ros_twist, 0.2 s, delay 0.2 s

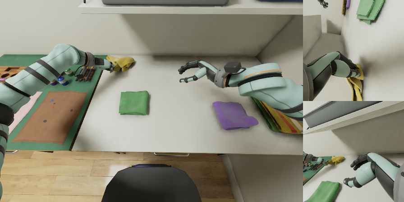R 501 -113 962, 7 85 -53, 100 -8 0, 36, tips 13 15 104, 17 64 106, 3 64 105. L 682 235 836, 53 0 -85, -11 99 -6, 0, tips 13 -32 106, 18 -44 106, 7 -43 106. Base. Head 0 41. Camera 217 0 1227, 54 0 -84, 0 -100 0

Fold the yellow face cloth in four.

right_twist: {linear: {x: 0.000, y: 0.000, z: 0.000}, angular: {x: 0.00, y: 0.00, z: 0.00}}
right_gripper: {position: 0.036}
right_thumb: {thumb_x: 0.000, thumb_y: 0.000, thumb_z: 0.000}
right_index: {index_x: 0.000, index_y: 0.000, index_z: 0.000}
right_middle: {middle_x: 0.000, middle_y: 0.000, middle_z: 0.000}
left_twist: {linear: {x: 0.000, y: -0.015, z: 0.006}, angular: {x: -0.04, y: 0.03, z: 0.04}}
left_gripper: {position: 0.000}
left_thumb: {thumb_x: 0.000, thumb_y: 0.000, thumb_z: 0.000}
left_index: {index_x: 0.000, index_y: 0.000, index_z: 0.000}
left_middle: {middle_x: 0.000, middle_y: 0.000, middle_z: 0.000}
cmd_vel: {linear: {x: 0.000, y: 0.000}, angular: {z: 0.00}}
head: {pan: 0.00, tilt: 0.00}
